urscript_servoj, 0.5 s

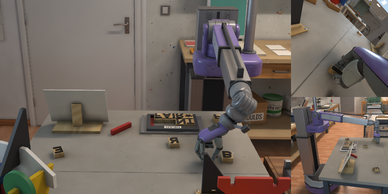R joints 1 82 297 -39 -79 90, 849 -122 24, 1 -2 -100, 11 -99 2, 15, tips 15 31 122, 24 62 123, 7 62 123, -8 31 79, -18 32 70. Torso joints 710. Base. Camera 2012 -267 673, -94 -6 -34, -6 100 0
servoj([0.0127, 1.4325, 0.297, -0.6742, -1.3800, 1.5637])
rq_move(213)
set_thumb([0.015, 0.031, 0.122])
set_index([0.024, 0.062, 0.123])
set_middle([0.007, 0.062, 0.123])
set_ring([-0.008, 0.031, 0.079])
set_little([-0.018, 0.032, 0.070])
set_torso([0.710])
set_base([0.000, 0.000, 0.0000])

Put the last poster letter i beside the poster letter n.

servoj([0.0130, 1.4411, 0.296, -0.6732, -1.3866, 1.5581])
rq_move(254)
set_thumb([0.017, 0.054, 0.113])
set_index([0.022, 0.052, 0.120])
set_middle([0.006, 0.050, 0.117])
set_ring([-0.008, 0.030, 0.075])
set_little([-0.016, 0.031, 0.066])
